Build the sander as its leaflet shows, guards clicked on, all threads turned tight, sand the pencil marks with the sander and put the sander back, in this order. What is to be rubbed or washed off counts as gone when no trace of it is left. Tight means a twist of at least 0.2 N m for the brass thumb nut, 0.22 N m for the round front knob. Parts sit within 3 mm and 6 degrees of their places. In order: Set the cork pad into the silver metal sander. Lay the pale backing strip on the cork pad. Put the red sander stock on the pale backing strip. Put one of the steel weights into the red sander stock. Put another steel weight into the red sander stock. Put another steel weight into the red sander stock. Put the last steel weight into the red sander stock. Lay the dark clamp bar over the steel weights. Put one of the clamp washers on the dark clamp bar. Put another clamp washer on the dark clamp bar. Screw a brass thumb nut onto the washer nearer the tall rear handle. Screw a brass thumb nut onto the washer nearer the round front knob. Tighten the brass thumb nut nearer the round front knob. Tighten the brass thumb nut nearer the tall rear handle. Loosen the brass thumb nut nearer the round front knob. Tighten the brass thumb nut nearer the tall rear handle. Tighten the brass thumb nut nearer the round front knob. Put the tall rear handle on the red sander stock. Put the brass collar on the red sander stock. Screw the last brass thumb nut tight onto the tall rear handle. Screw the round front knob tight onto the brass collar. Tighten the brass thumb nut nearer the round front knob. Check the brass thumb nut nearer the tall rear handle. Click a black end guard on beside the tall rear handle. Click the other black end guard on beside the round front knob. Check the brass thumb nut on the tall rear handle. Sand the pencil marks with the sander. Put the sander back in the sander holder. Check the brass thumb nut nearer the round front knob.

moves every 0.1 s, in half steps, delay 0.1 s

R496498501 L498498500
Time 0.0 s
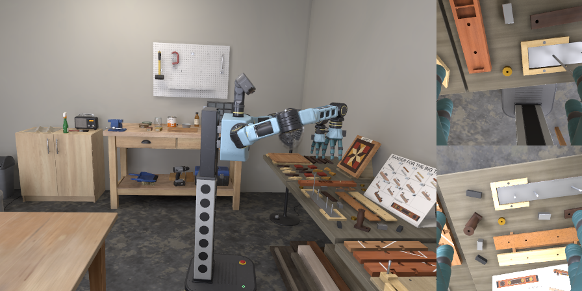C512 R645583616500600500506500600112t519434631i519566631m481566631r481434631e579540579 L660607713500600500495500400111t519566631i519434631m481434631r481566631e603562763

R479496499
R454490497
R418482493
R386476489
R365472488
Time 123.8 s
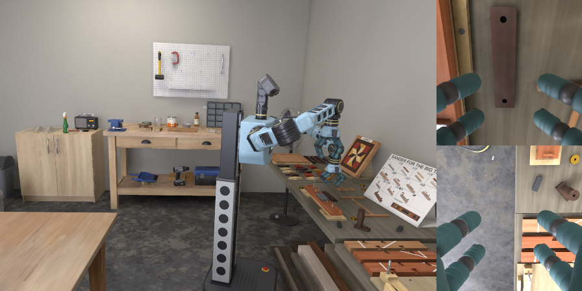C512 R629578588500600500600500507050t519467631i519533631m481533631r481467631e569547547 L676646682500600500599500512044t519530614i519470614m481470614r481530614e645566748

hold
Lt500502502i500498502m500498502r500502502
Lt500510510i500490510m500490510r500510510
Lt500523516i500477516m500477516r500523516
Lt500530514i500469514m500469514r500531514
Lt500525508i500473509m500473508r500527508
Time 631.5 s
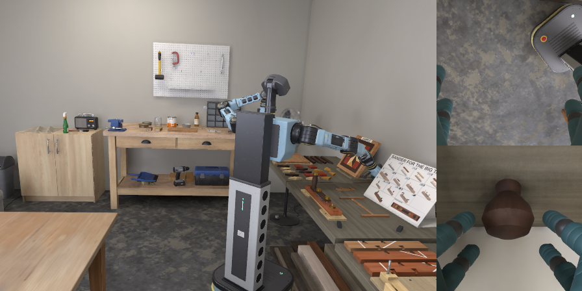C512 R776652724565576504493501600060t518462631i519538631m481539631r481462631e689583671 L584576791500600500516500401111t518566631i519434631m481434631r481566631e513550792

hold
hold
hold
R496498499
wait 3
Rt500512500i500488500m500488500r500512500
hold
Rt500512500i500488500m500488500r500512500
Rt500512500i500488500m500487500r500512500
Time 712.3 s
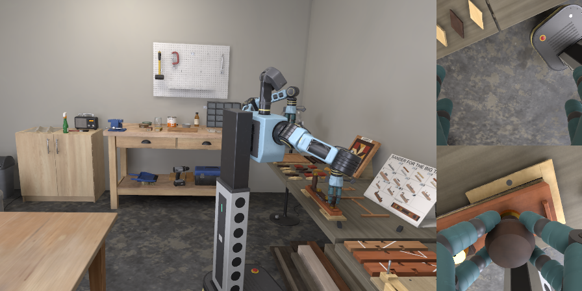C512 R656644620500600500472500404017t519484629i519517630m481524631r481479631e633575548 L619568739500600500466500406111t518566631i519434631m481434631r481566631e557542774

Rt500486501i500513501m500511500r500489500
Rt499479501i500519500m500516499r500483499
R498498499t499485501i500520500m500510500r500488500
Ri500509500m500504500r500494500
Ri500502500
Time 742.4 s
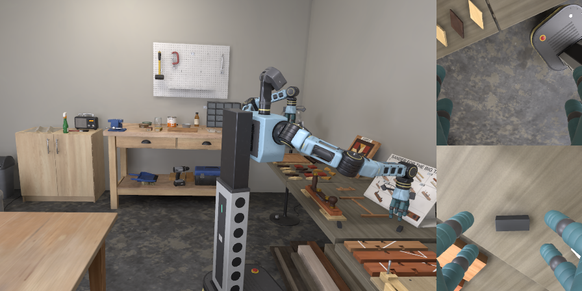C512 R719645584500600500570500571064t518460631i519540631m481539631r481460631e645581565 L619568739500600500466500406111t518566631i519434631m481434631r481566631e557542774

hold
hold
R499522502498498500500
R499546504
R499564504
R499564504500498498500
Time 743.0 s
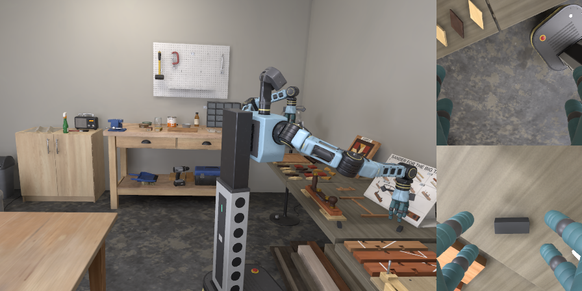C512 R719650585500600500570500572064t518460631i519540631m481539631r481460631e645583568 L619568739500600500466500406111t518566631i519434631m481434631r481566631e557542774

R499558502500498498500
R498550500
R498534500
hold
hold
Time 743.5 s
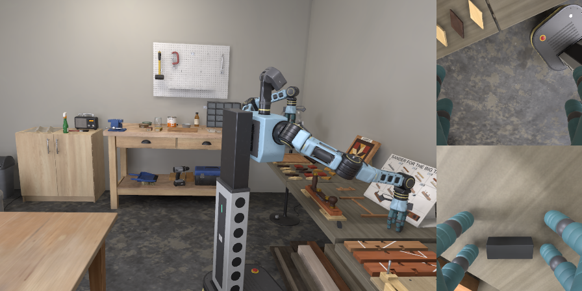C512 R719660585500600500569500572064t518460631i519540631m481539631r481460631e646586571 L619568739500600500466500406111t518566631i519434631m481434631r481566631e557542774

hold
hold
Rm500492500r500508500
Rm500488501r500512501
Rm500488501
Rm500488501r500511501
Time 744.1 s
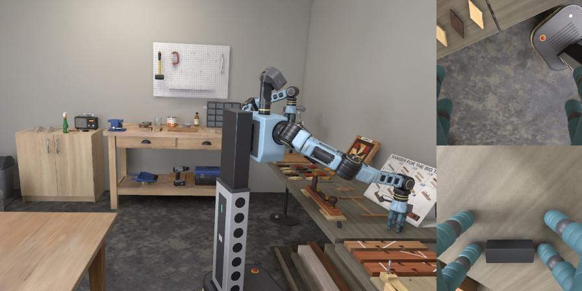C512 R719660585500600500569500572064t518460631i519540631m481533632r481468632e646586571 L619568739500600500466500406111t518566631i519434631m481434631r481566631e557542774

Rm500488500r500512500
Rm500487499r500513499
Rm500487498
hold
Rr500511498
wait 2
R498494499
R498484499
R498470499
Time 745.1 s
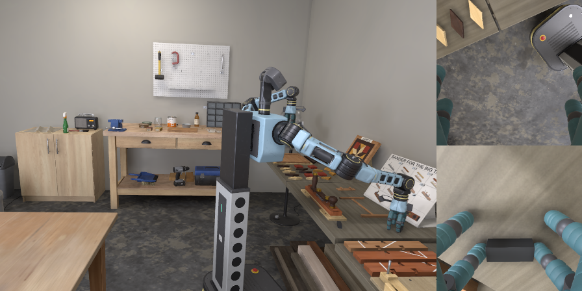C512 R719660585500600500569500572064t518460631i519540631m481530633r481471633e646586571 L619568739500600500466500406111t518566631i519434631m481434631r481566631e557542774

R498456500
R496438499
R494418501500498500500
R492386510500488500500
R485362524500472502500
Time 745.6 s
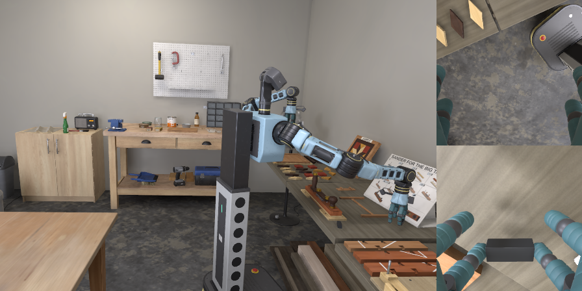C512 R719647586501600500568500573064t518460631i519540631m481530633r481471633e645581566 L619568739500600500466500406111t518566631i519434631m481434631r481566631e557542774

R471368550500440502500
R456390573500412502500
R448428589500390502500
R442456599499380502500
R441476601500376502500
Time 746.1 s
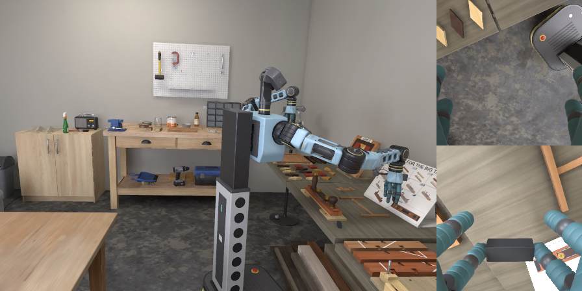C512 R712627599501600499519500598064t518460631i519540631m481530633r481471633e644576562 L619568739500600500466500406111t518566631i519434631m481434631r481566631e557542774

R441486603500374502500
R441490603500374502500
R441490603500374502500
R441490601500376502500
R441490601500376502500
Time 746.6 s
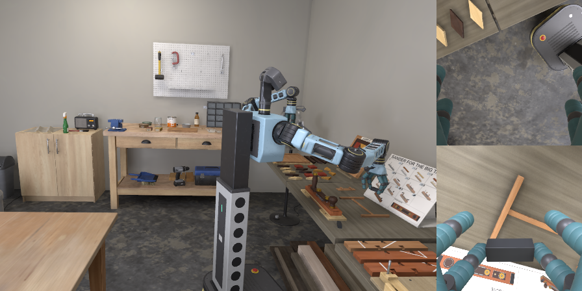C512 R701625619501600499438501578064t518460631i519540631m481530633r481471633e646577565 L619568740500600500466500406111t518566631i519434631m481434631r481566631e557542774

R442490599500376502500
R442490597500376502500
R443490594500376502500
R443490594500378500500
R443490594502378500500
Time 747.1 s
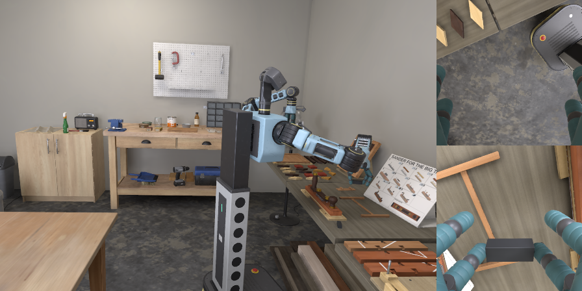C512 R690623639500600499400500505064t518460631i519540631m481530633r481471633e650578574 L619568740500600500466500406111t518566631i519434631m481434631r481566631e557542774

R443490592502378500500
R442490591502376501500
R444490588500376502500
R444490588500376500500
R445488586500376500500
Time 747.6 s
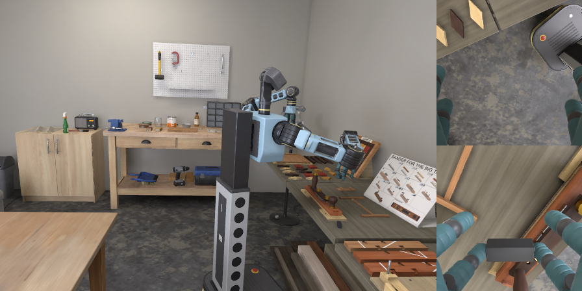C512 R679622657500600499430500428064t518460631i519540631m481530633r481471633e654577586 L619568740500600500466500406111t518566631i519434631m481434631r481566631e557542774

R445488586502376500500
R444488584502376500500
R444490582502376500500
R445490579500376500500
R445490579500378502500
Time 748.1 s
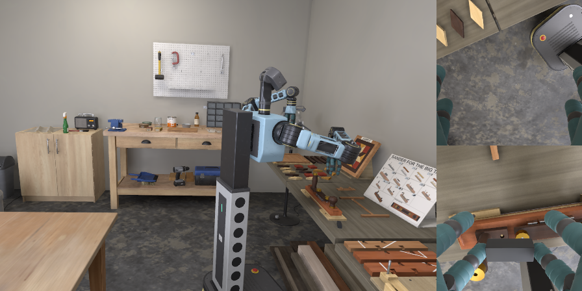C512 R668620674501600499509499400064t518460631i519540631m481530633r481471633e656575599 L619568740500600500466500406111t518566631i519434631m481434631r481566631e557542774

R445490579500378502500
R445490579502376501500
R445490579502376500500
R447492577502376500500
R447504577502378500500
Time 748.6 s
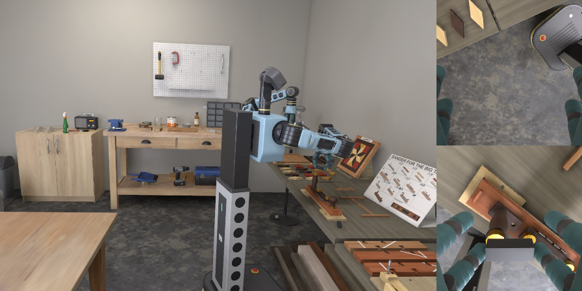C512 R658618690500600499581499441064t518460631i519540631m481530633r481471633e654572615 L619568740500600500466500406111t518566631i519434631m481434631r481566631e557542774

R448536575502382500500
R453572567502390500500
R464604548502420500500
R478618528502452500500
R490602511502478500500
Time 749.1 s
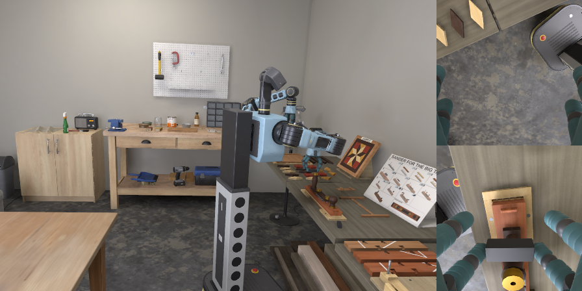C512 R650632703500600499600500503064t518460631i519540631m481530633r481471633e649575627 L619568740500600500466500406111t518566631i519434631m481434631r481566631e557541774

R496576501
R499544496
hold
hold
hold
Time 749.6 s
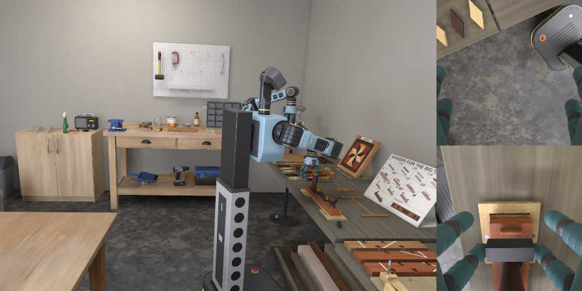C512 R649642703500600500600500507064t518460631i519540631m481530633r481471633e648579627 L619568740500600500466500406111t518566631i519434631m481434631r481566631e557541774

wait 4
R499498496
hold
hold
R499500496
hold
hold
R499510496
R501520498
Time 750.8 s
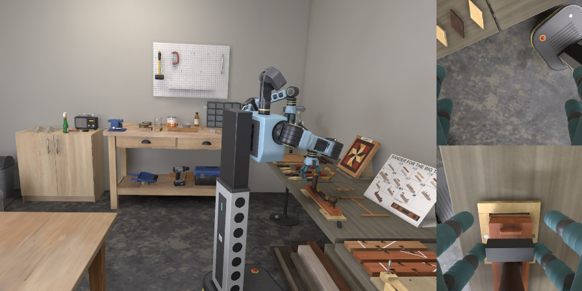C512 R650642703500600500600500507064t518460631i519540631m481530633r481471633e648579627 L619568740500600500466500406111t518566631i519434631m481434631r481566631e557542774

R501530498
R501530498500500502500
R500522498
hold
R499504496500500500500
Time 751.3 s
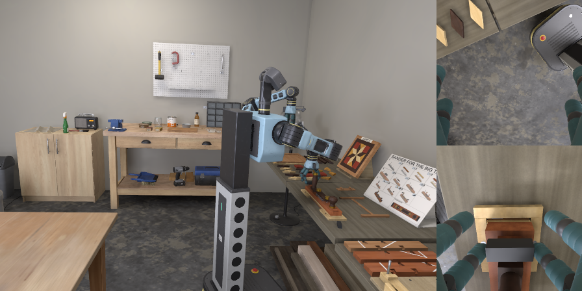C512 R650647703500600500600500506064t518460631i519540631m481530633r481471633e647581627 L619568740500600500466500406111t518566631i519434631m481434631r481566631e557542774

hold
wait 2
R498500499
R498504499
R498506499
R500508498
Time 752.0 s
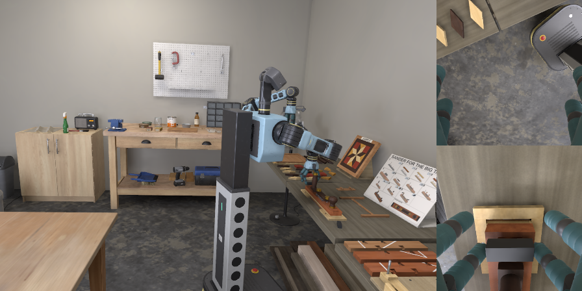C512 R650648703500600500600500507064t518460631i519540631m481530633r481471633e647582627 L619568740500600500466500406111t518566631i519434631m481434631r481566631e557542774

R500510498
R500510498
R498510499
R498510499
R497508497
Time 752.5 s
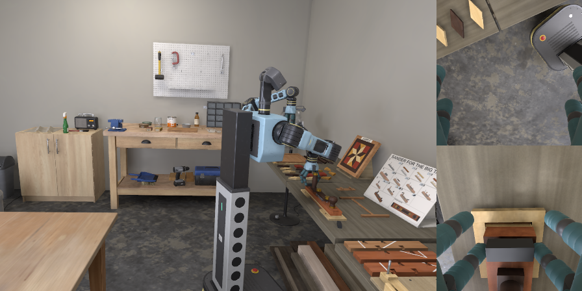C512 R650650703500600500600500506064t518460631i519540631m481530633r481471633e646582628 L619568740500600500466500406111t518566631i519434631m481434631r481566631e557541774

R500498498
hold
R500498498
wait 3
Rm500492499r500506499
Rm500510500r500487500
Rm500515499r500485499
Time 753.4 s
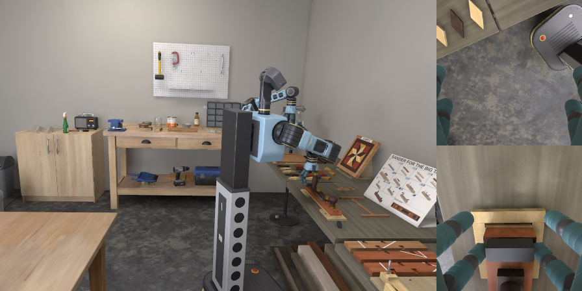C512 R650650703500600500600500506064t518460631i519540631m481530633r481470633e646582628 L619568740500600500466500406111t518566631i519434631m481434631r481566631e557542774

Rm500515499r500484499
Rm500507499r500494499
Rm500498499r500502499
Rm500494499r500506499
Rr500506499
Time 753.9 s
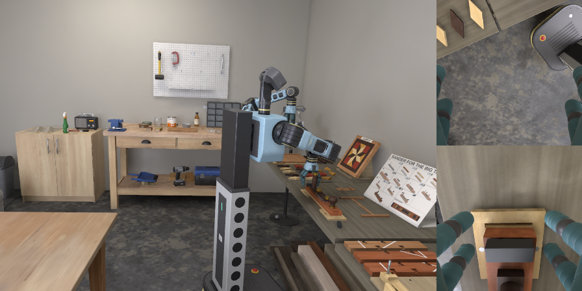C512 R650650703500600500600500506064t518460631i519540631m481542632r481458632e646582628 L619568740500600500466500406111t518566631i519434631m481434631r481566631e557542774

hold
Rm500498499
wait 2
R499488496
R499478496
R499472496
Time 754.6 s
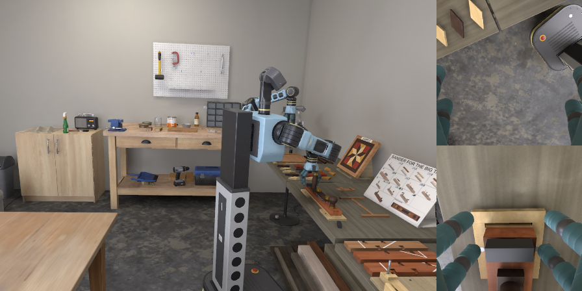C512 R650649703500600500600500507064t518460631i519540631m481537631r481463631e647582627 L619568740500600500466500406111t518566631i519434631m481434631r481566631e557542774

R499474496
R500480498
hold
hold
hold
